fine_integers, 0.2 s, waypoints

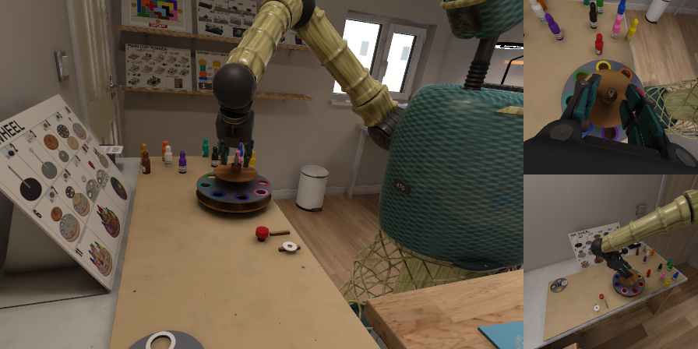R 666 -130 1032, -22 -54 -81, -92 40 -2, 44. Camera 882 577 1282, -36 -86 -38, -93 35 9
66650,-12966,103207,14128,-21695,4728,4383

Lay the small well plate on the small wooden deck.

68234,-9486,104085,14931,-21254,4978,4578
